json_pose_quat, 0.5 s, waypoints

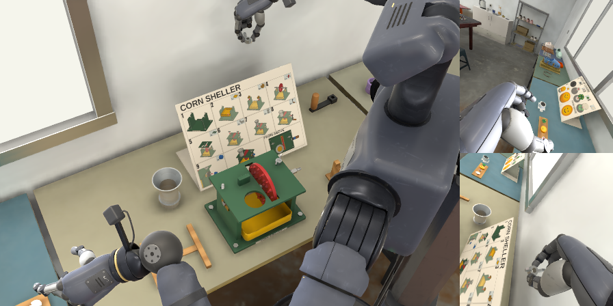R 520 -388 1194, 0 1 -100, 85 52 1, 4, tips 15 33 124, 16 61 125, 6 45 62, -11 43 56, -22 42 51. L 537 439 1220, 83 -15 -53, -18 -98 0, 51, tips 15 -2 125, 15 -93 125, 6 -44 74, -10 -40 66, -22 -39 60. Base. Camera 65 708 2071, 27 -59 -76, -90 -43 1
{"right": {"position": [0.520, -0.388, 1.194], "rotation": [0.001, 0.488, 0.873, 0.003], "gripper": 0.004, "thumb": [0.015, 0.033, 0.124], "index": [0.016, 0.061, 0.125], "middle": [0.006, 0.045, 0.062], "ring": [-0.011, 0.043, 0.056], "little": [-0.022, 0.042, 0.051]}, "left": {"position": [0.537, 0.439, 1.220], "rotation": [0.044, 0.872, -0.078, 0.481], "gripper": 0.051, "thumb": [0.015, -0.002, 0.125], "index": [0.015, -0.093, 0.125], "middle": [0.006, -0.044, 0.074], "ring": [-0.010, -0.040, 0.066], "little": [-0.022, -0.039, 0.060]}, "base": [0.000, 0.000, 0.000]}

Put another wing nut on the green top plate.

{"right": {"position": [0.520, -0.224, 1.197], "rotation": [-0.002, 0.207, 0.978, 0.003], "gripper": 0.000, "thumb": [0.016, 0.043, 0.121], "index": [0.017, 0.052, 0.122], "middle": [0.006, 0.045, 0.063], "ring": [-0.011, 0.044, 0.055]}, "left": {"gripper": 0.052, "index": [0.015, -0.092, 0.125], "middle": [0.006, -0.044, 0.075], "little": [-0.021, -0.039, 0.060]}}
